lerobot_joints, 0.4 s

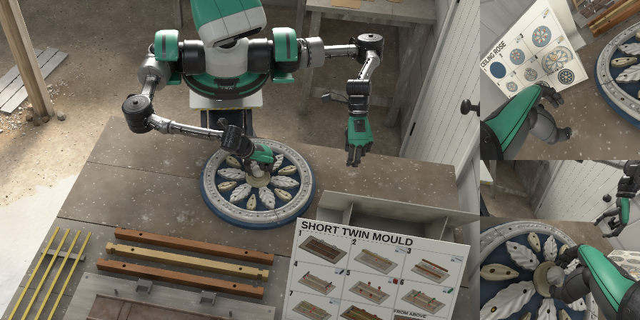R joints 102 17 -81 82 115 -74 -52, 478 88 68, 1 0 -100, -40 92 -1, 41, tips 15 18 124, 24 75 125, 7 75 125, -10 40 66, -21 39 59. L joints 96 97 -68 123 83 -69 28, 471 381 112, -1 -1 -100, -100 0 1, 49, tips 15 -14 125, 24 -79 125, 6 -79 125, -10 -40 66, -21 -40 59. Torso joints 163. Base. Camera 1579 -47 1309, -68 5 -73, 5 100 1
{"right_j1.pos": 101.9, "right_j2.pos": 17.5, "right_j3.pos": -81.2, "right_j4.pos": 82.1, "right_j5.pos": 115.2, "right_j6.pos": -73.8, "right_j7.pos": -51.5, "right_grip.pos": 43, "right_thumb_x.pos": 15.1, "right_thumb_y.pos": 18.4, "right_thumb_z.pos": 124.2, "right_index_x.pos": 23.6, "right_index_y.pos": 74.8, "right_index_z.pos": 125.2, "right_middle_x.pos": 6.6, "right_middle_y.pos": 74.9, "right_middle_z.pos": 125.2, "right_ring_x.pos": -10.1, "right_ring_y.pos": 39.9, "right_ring_z.pos": 66.3, "right_little_x.pos": -21.0, "right_little_y.pos": 39.3, "right_little_z.pos": 59.5, "left_j1.pos": 95.9, "left_j2.pos": 97.3, "left_j3.pos": -67.6, "left_j4.pos": 122.6, "left_j5.pos": 83.0, "left_j6.pos": -68.9, "left_j7.pos": 27.9, "left_grip.pos": 51, "left_thumb_x.pos": 14.7, "left_thumb_y.pos": -14.4, "left_thumb_z.pos": 124.5, "left_index_x.pos": 24.2, "left_index_y.pos": -78.6, "left_index_z.pos": 125.1, "left_middle_x.pos": 6.3, "left_middle_y.pos": -79.0, "left_middle_z.pos": 125.1, "left_ring_x.pos": -10.0, "left_ring_y.pos": -40.0, "left_ring_z.pos": 65.9, "left_little_x.pos": -21.1, "left_little_y.pos": -39.6, "left_little_z.pos": 59.4, "t1.pos": 163.0, "forward.pos": 0.0, "left.pos": 0.0, "turn_left.pos": 0.0}

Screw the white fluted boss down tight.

{"right_j1.pos": 101.0, "right_j2.pos": 7.3, "right_j3.pos": -79.4, "right_j4.pos": 66.1, "right_j5.pos": 120.2, "right_j6.pos": -91.4, "right_j7.pos": -78.1, "right_grip.pos": 31, "right_thumb_x.pos": 15.2, "right_thumb_y.pos": 24.7, "right_thumb_z.pos": 124.2, "right_index_x.pos": 23.6, "right_index_y.pos": 68.3, "right_index_z.pos": 125.2, "right_middle_x.pos": 6.6, "right_middle_y.pos": 67.3, "right_middle_z.pos": 125.2, "right_ring_x.pos": -10.2, "right_ring_y.pos": 39.8, "right_ring_z.pos": 66.3, "right_little_x.pos": -21.0, "right_little_y.pos": 39.8, "right_little_z.pos": 58.8, "left_j1.pos": 95.7, "left_j2.pos": 97.2, "left_j3.pos": -67.8, "left_j4.pos": 122.6, "left_j5.pos": 82.8, "left_j6.pos": -68.7, "left_j7.pos": 28.0, "left_grip.pos": 52, "left_thumb_x.pos": 14.8, "left_thumb_y.pos": -14.5, "left_thumb_z.pos": 124.5, "left_index_x.pos": 24.2, "left_index_y.pos": -78.8, "left_index_z.pos": 125.1, "left_middle_x.pos": 6.3, "left_middle_y.pos": -79.1, "left_middle_z.pos": 125.1, "left_ring_x.pos": -10.0, "left_ring_y.pos": -40.0, "left_ring_z.pos": 66.0, "left_little_x.pos": -20.8, "left_little_y.pos": -39.6, "left_little_z.pos": 59.5, "t1.pos": 164.4, "forward.pos": 0.0, "left.pos": 0.0, "turn_left.pos": 0.0}
